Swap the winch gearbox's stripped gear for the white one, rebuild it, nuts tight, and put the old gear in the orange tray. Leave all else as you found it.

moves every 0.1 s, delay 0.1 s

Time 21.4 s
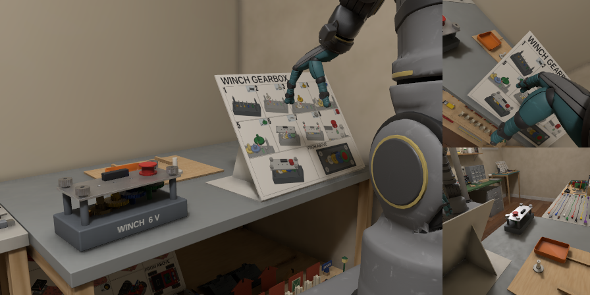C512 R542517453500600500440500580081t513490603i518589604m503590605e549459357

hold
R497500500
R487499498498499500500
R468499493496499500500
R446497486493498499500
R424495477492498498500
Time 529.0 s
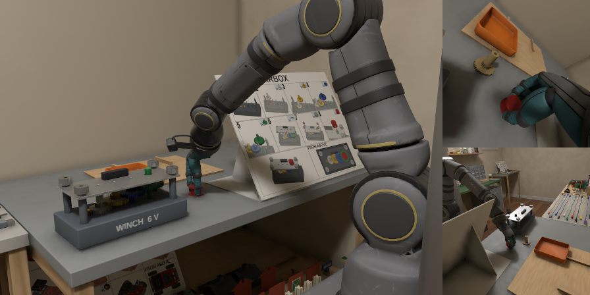C512 R484568468500600500474500597020t512522604i521553605m505556606e540483392

Rt502517495i498492497
hold
Rt503519494i498491497m499489495
hold
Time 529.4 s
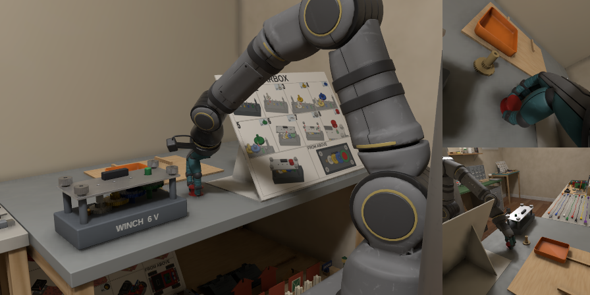C512 R484568468500600500474500597020t512522604i520553605m505556606e540483392

hold
R500495500
R500488500
R499474498500497500500
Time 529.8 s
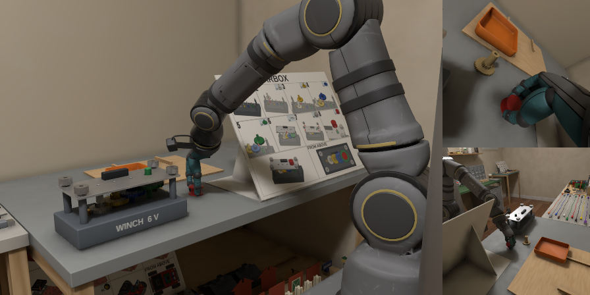C512 R484567467500600500474500597019t513523604i520553605m505556606e540483392

R497461495500494500500
R491450486500489500500
R485446476500484500500
R478449464500480500500
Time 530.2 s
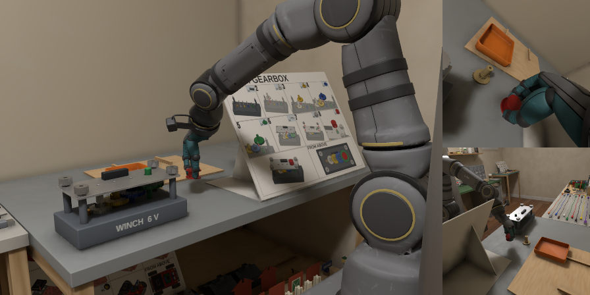C512 R482555465500600500467500594019t513523604i520553605m505556606e544481389

R473455456500479500500
R469466449499478500500
R466476445499479500500
R468487447499481500500
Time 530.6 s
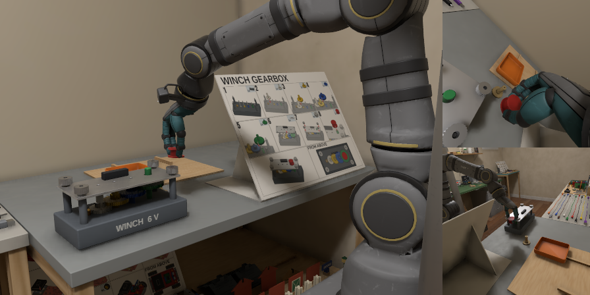C512 R474542451500600500446500584019t513523604i520553605m505556606e550479383

R471496452499484500500
R479504464
R486508477500494500500t501517495i498490497
R493507489
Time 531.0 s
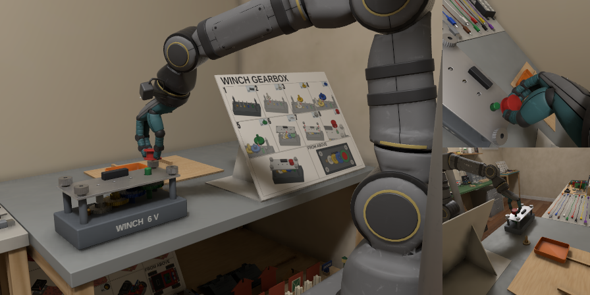C512 R465540436500600500433500574019t513523604i520553605m505556606e552479381

hold
hold
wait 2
R500501500501500500500
R500502500504500500500
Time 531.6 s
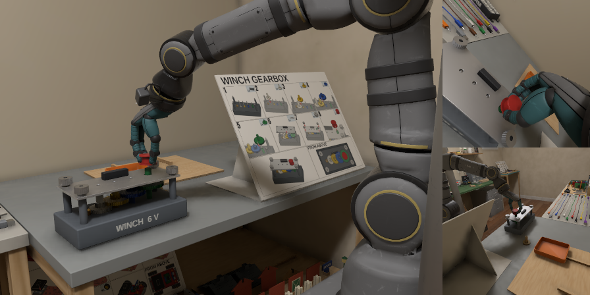C512 R464542434500600500432500573019t512523604i520553605m504556606e552479380

R499503499507500500500
R499503499509500500500
R499503499508500500500
R500504500
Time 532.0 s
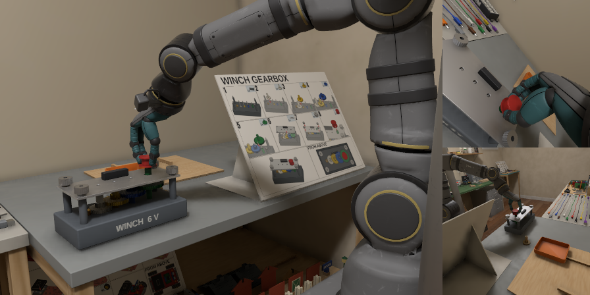C512 R464543434500600508432494573019t512523604i520553605m504556606e552479380

R500505500
R500505500
R500506500
R500506501
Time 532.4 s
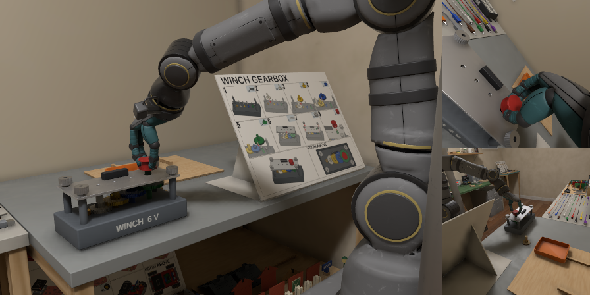C512 R464544434500599511432492573019t512523604i520553605m504556606e552479380

R500505501
hold
hold
hold
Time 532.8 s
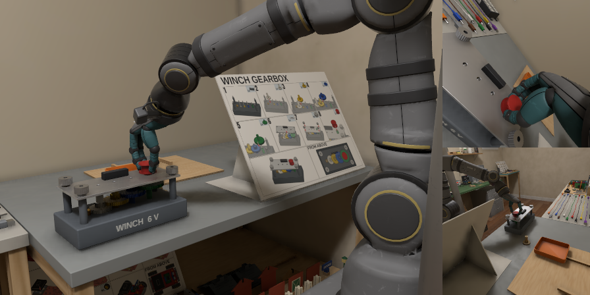C512 R464546434500599511432492573019t512523604i520553605m504556606e552479380

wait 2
R500501501
R500503501
R500504501
R500505501
R500506501
R501507501
R501509501
R500510501
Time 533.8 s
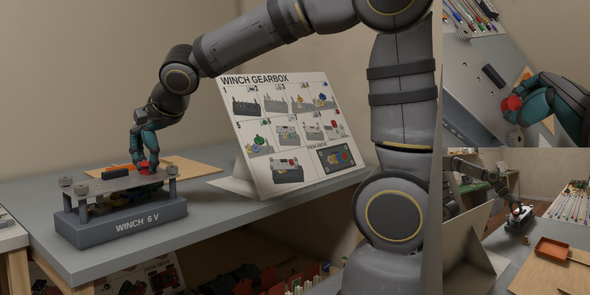C512 R464546434500599511432492573019t512523604i520553605m504556605e552479380

R500511501
R500511501
R500512501t503518495m501490496
R499501501500500500500
hold
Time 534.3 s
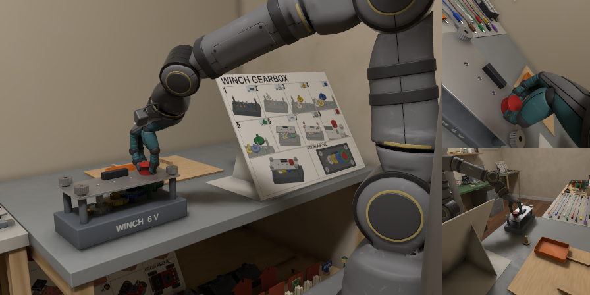C512 R464546434499599511432491573019t511523604i520553605m505556605e552479380

hold
R500501501
hold
hold
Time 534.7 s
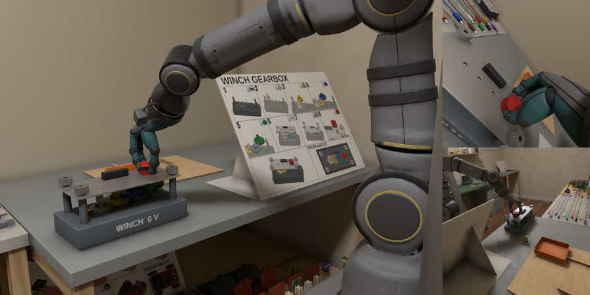C512 R464546434499599511432491573019t511523604i520553605m505556606e552479380

R500501501499500500500
R500500501
Rt502514496i499493498m500492497
Rt501505499i500497499m500497499
Rt500499500i500501500m500501500
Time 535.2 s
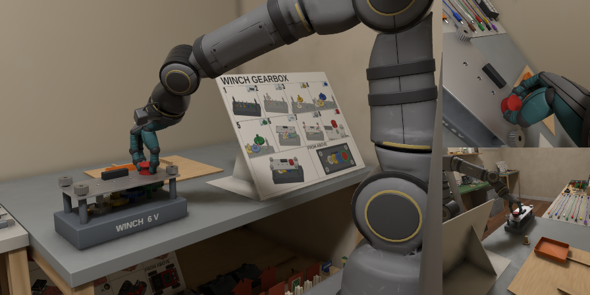C512 R464546434500599510432492573019t511523604i520553605m505556606e552479380

Rt500498500
Rt500498500i499502500m500503500
Rt500497500i500502500m500503500
Rt501494500i500507500m500506500
Rt501487501i500513500m500510500
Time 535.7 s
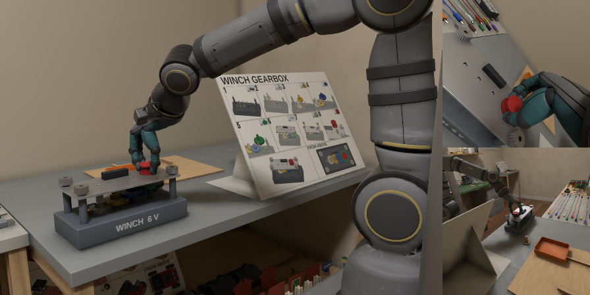C512 R464546434499599510432492573028t511519604i520558605m505560606e552479380

Rt502486501i500511500
Rt501494501i500506500
hold
Rt500502500
hold
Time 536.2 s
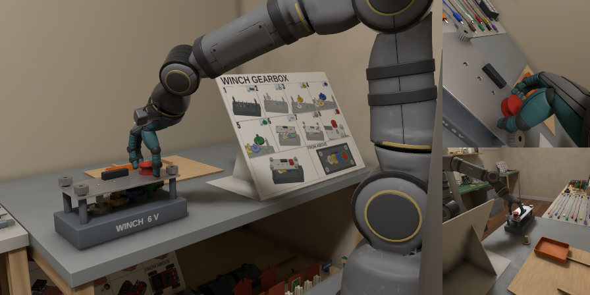C512 R464546434499599510432492573047t513510605i520568605m505569606e552479380

hold
R500495501t500506500i500494500m500494500
R500490501t500511500i500489500m500488500
R500482501t500508500i500492500m500491500
R500478502t500506499i500497499m500497499
R501479510500499499500t501513497i499495498m500495497
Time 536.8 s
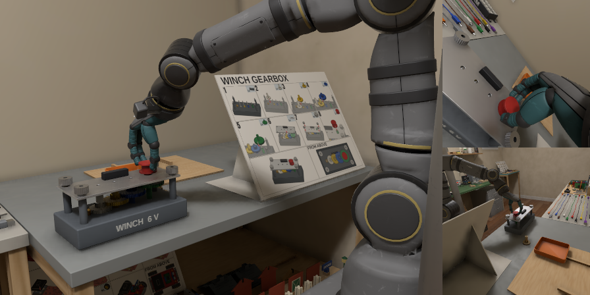C512 R464542434499599510432492573030t513517605i520559605m505560606e553479379

R500483520499498499500t501519495i499491498m500491496
R500492535498495499500t501519495i499491498m500491497
R500500547497492500500t501512496i499493499m500493499
R500509555496489500500t499488504i501505502m500504503
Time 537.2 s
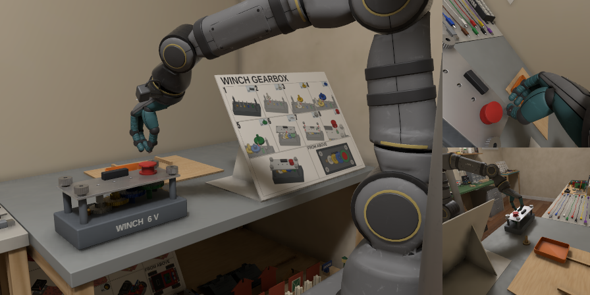C512 R463538440500600509430494571003t514536600i519551603m505552602e552479381

R500509544
Rt499487504
hold
R501500503
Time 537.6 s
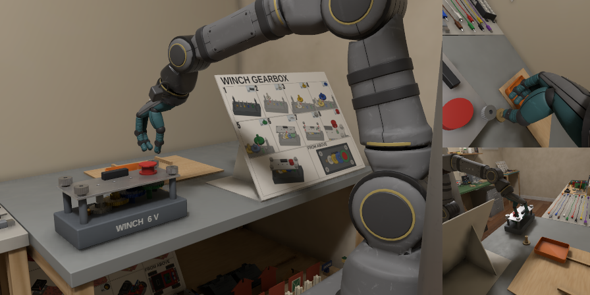C512 R463540453500600506424496565021t513523605i520557605m505556605e545481387

hold
hold
R500504504
R500509510499498500500
R500519520498495500500
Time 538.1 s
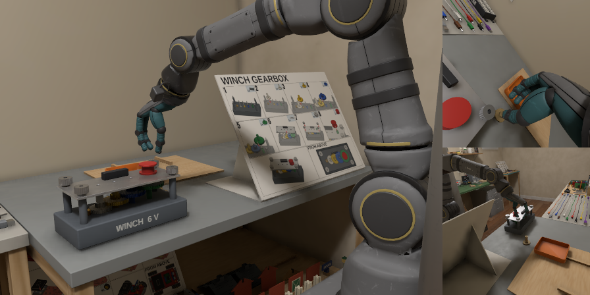C512 R463541453499600506424496565022t513522605i520557605m505556605e545481387

R500528528497492500500
R500535534496490500500
R500537536496490499500
R501531531497492500500
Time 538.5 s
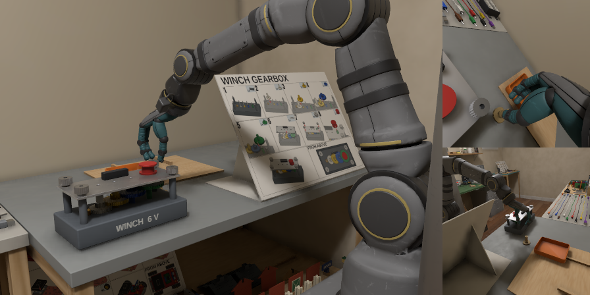C512 R463550462500600502419498558022t513522605i520557605m505556605e540484396

R501523522498495500500
R501513512
hold
hold
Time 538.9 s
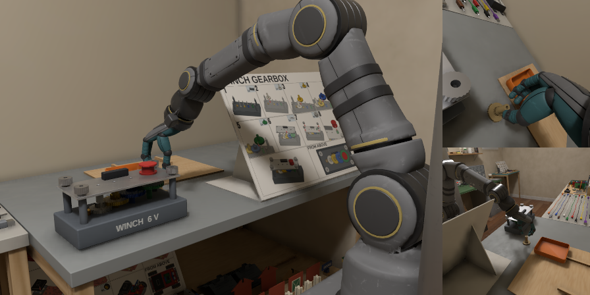C512 R463557468500600500415500553022t513522605i520557605m505556605e537487402

R500500501
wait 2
R500503501500499500500
R500507501
R500512501
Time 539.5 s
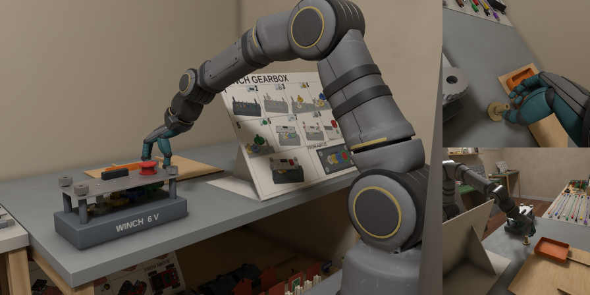C512 R463557469500600500415500553022t513522605i520557605m505556605e537487402

R500515500t500504500i500497500m500497500
R500516500i500499500m500499500
R500513500t500508498i499497499m500497499
R500508500t500501500i500499500m500499500
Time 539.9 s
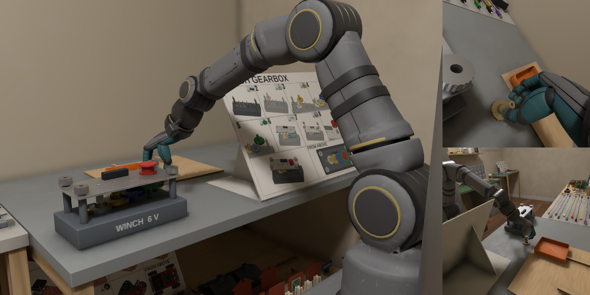C512 R463562469500600500415500553018t513525605i520555605m505555605e537488403

Rt500504499i500498500m500498500
Rt500504499i500497500m500497499
Rt500501500i500496500m500496500
Rt500501501i500496500m500496500
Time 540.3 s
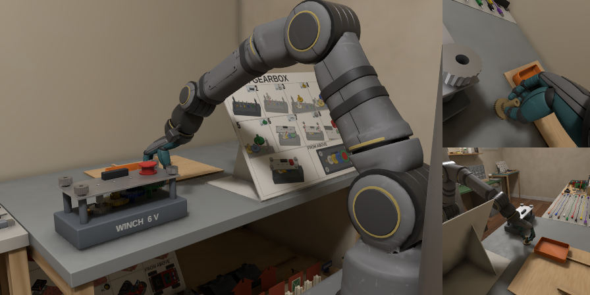C512 R463564469500600500415500553011t513530604i520553605m505553605e536488404

Rt500501501i500496500m500496501
Rt500500499i500499500m500501500
Rt501504498i499499499m500499499
Rt501505498
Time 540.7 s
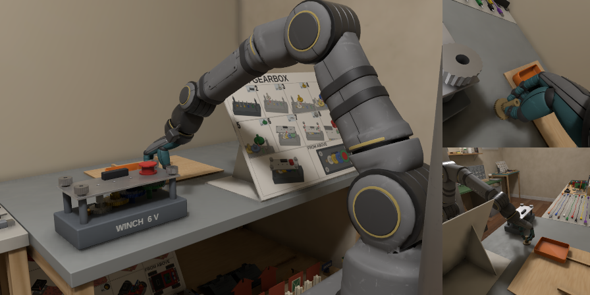C512 R463564469500600500415500553008t513529604i520550605m505549605e536488404

Rt500506499i500497499m500497499
R500500501t500503499m500498499
hold
Rt500503499
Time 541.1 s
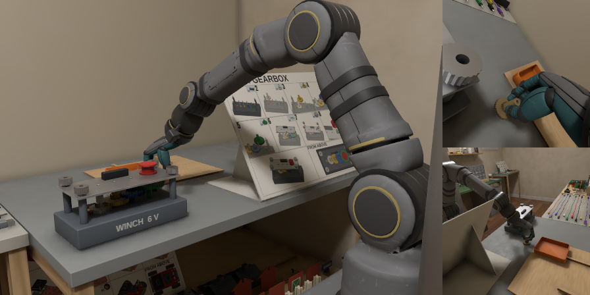C512 R463564469500600500415500553006t513531604i520550605m505549605e536488404

Rt500504499
hold
hold
R501495500
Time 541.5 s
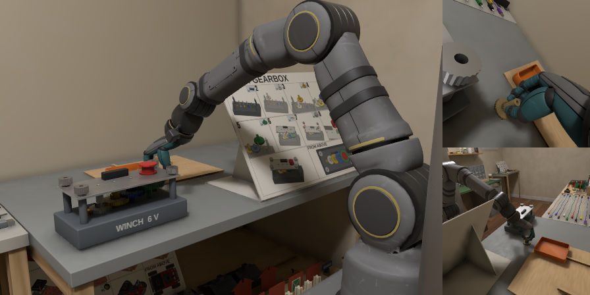C512 R463564469500600500415500553006t513530604i520549605m505549604e536488404

R500489501t500505499
R497479504499502500500
R493471510499505500500
R484467522500509500500
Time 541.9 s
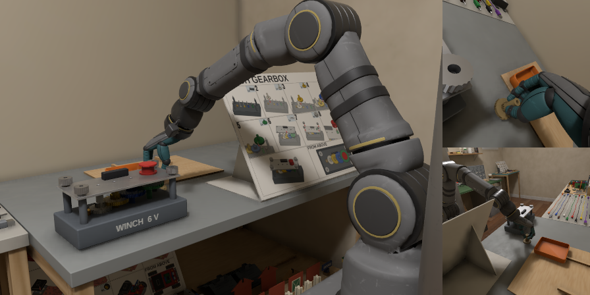C512 R462560469500600500416500553006t513531604i520549605m505549604e536488404

R476469533500512500500
R469479540500514500500
R468492541500514500500
R473507534501512500500
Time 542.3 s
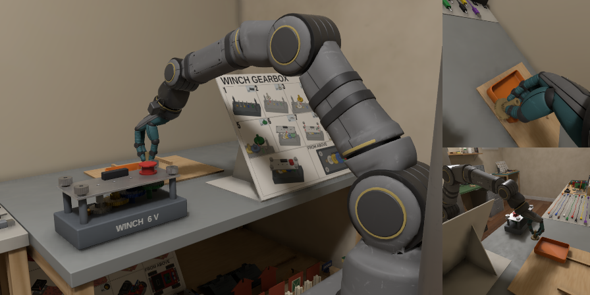C512 R453551481500600499424501565006t513531604i520549605m505549604e527495409

R481518524501509500500
R489522514
R496519507
R499513503
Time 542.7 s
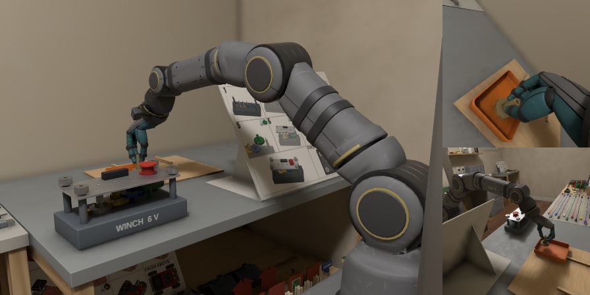C512 R448556487500600499429501571006t513531604i520549605m505549604e522502412

hold
R500502500
hold
hold
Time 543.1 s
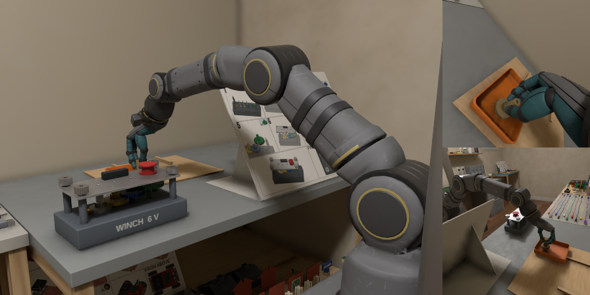C512 R448558487500600500430500571006t513531604i520549605m505549604e521503413

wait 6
R501502500
R501505500
R501507500
R500507501
R500507501
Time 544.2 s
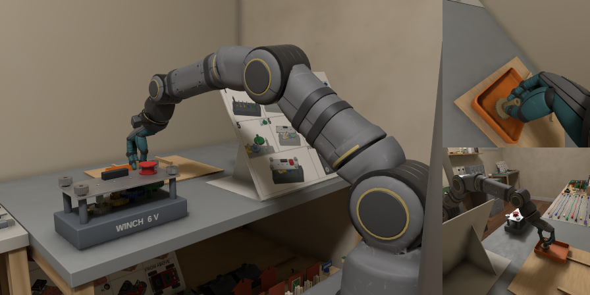C512 R448560487500600500430500571006t513531604i520549605m505549604e521503413

R500506501
R501504500
hold
hold
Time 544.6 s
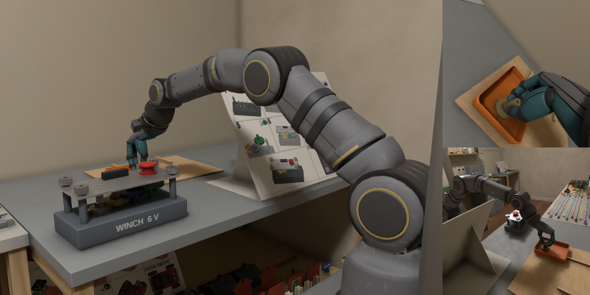C512 R448561487500600500430500571006t513531604i520549605m505549604e521504413

hold
Rt501503499m500498500
Rt500501500i500499500m500499500
Rt500499500i500501500m500501500
Rt500499500i500501500
Rt500498500i500502500m500502500
Rt500497500i500503500m500503500
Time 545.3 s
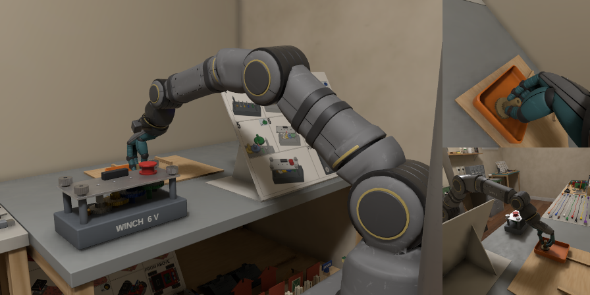C512 R448562487500600500430500571009t513530604i521551605m505551605e521503413

Rt500494500i500505500m500506500
Rt500494500m500504500
Ri500503500m500503500
hold
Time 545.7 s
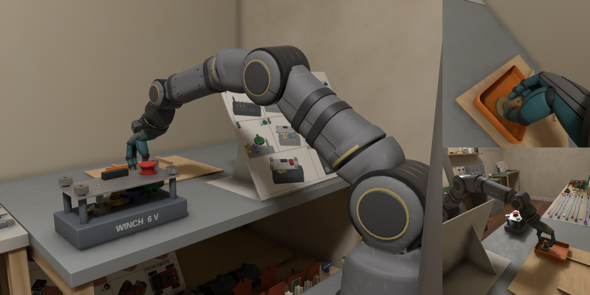C512 R448562487500600500430500571019t512524604i521555605m505556605e521503413

hold
Rt500499500i499501500
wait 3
R500495500t500493500i500506500m500507500
R501489500t500488500i500512500m500512500
R504479496t500483500i500516500m500516500
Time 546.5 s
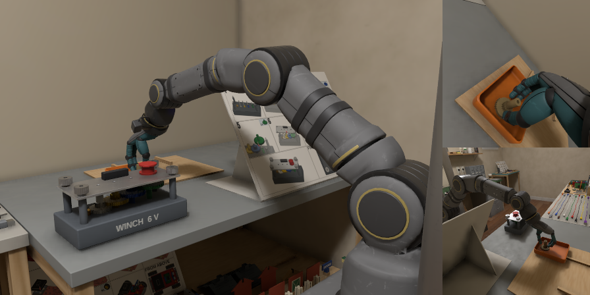C512 R448561487500600500430500571033t512517604i520562605m505562605e521503413

R510470491t500482500i500517500m500517500
R517461483t500486500i500513500m500513500
R524457476
R527459473
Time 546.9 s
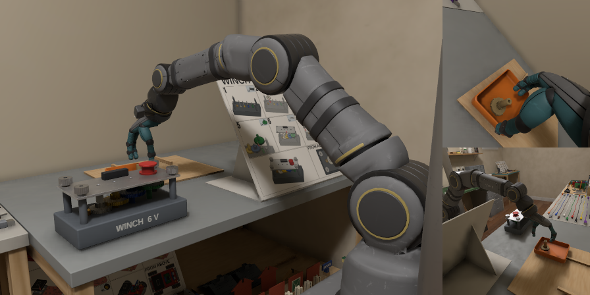C512 R451552484500600500430500571066t512500604i520579605m505579605e523499410

R526464474
R520474480
R514482486
R508491492
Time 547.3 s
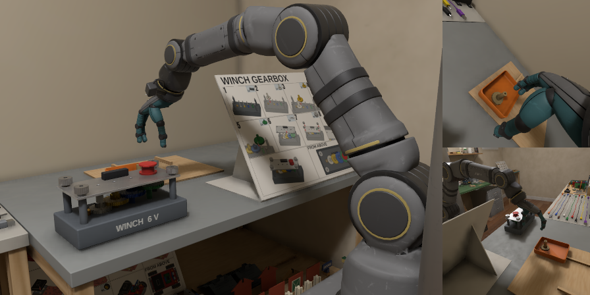C512 R460540476500600500430500571070t512498604i520581605m506580605e533488401

hold
R502498499
hold
hold
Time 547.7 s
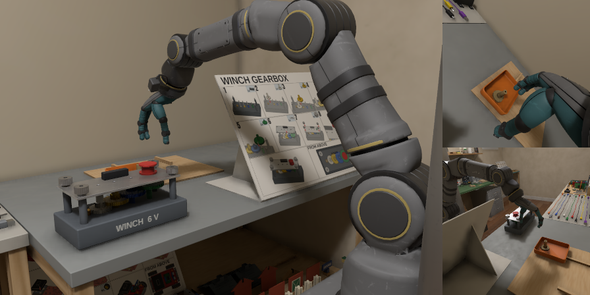C512 R461539475500600500430500571070t512498604i520581605m506580605e533488400

hold
hold
hold
hold
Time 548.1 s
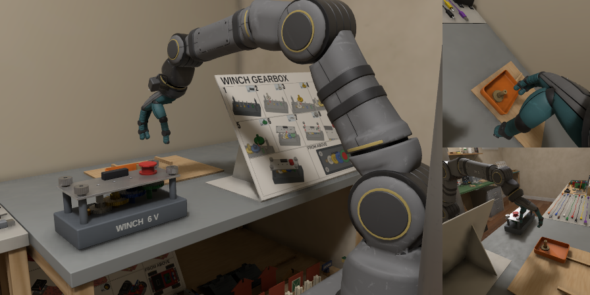C512 R461539475500600500430500571070t512498604i520581605m506580605e533488400

hold
hold
hold
hold
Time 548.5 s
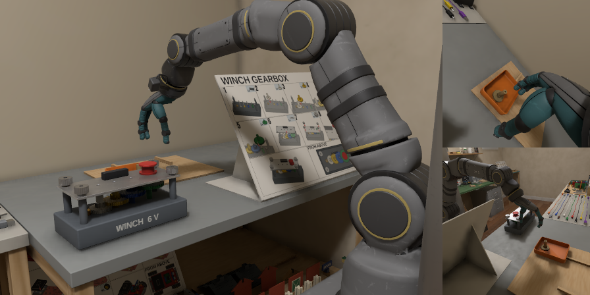C512 R461539475500600500430500571070t512498604i520581605m506580605e533488400

done
